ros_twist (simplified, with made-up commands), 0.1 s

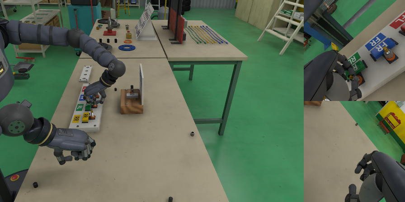R 399 -420 124, 6 1 -100, 96 26 6, 15, tips 17 26 106, 17 68 108, 7 44 74, -10 40 66, -21 39 59. L 451 3 40, -5 0 -100, 98 -21 -5, 3, tips 17 -33 106, 18 -58 108, 7 -45 63, -10 -43 56, -22 -42 51. Base. Camera 474 -926 621, 22 82 -52, 97 -24 3

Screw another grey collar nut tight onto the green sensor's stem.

right_twist: {linear: {x: 0.000, y: 0.000, z: 0.000}, angular: {x: 0.00, y: 0.00, z: 0.00}}
right_gripper: {position: 0.014}
right_thumb: {thumb_x: 0.000, thumb_y: 0.000, thumb_z: 0.000}
right_index: {index_x: 0.000, index_y: 0.000, index_z: 0.000}
right_middle: {middle_x: 0.000, middle_y: 0.000, middle_z: 0.000}
right_ring: {ring_x: 0.000, ring_y: 0.000, ring_z: 0.000}
right_little: {little_x: 0.000, little_y: 0.000, little_z: 0.000}
left_twist: {linear: {x: -0.002, y: 0.003, z: -0.009}, angular: {x: 0.01, y: -0.01, z: -1.73}}
left_gripper: {position: 0.000}
left_thumb: {thumb_x: 0.000, thumb_y: 0.000, thumb_z: 0.000}
left_index: {index_x: 0.000, index_y: 0.000, index_z: 0.000}
left_middle: {middle_x: 0.000, middle_y: 0.000, middle_z: 0.000}
left_ring: {ring_x: 0.000, ring_y: 0.000, ring_z: 0.000}
left_little: {little_x: 0.000, little_y: 0.000, little_z: 0.000}
cmd_vel: {linear: {x: 0.000, y: 0.000}, angular: {z: 0.00}}
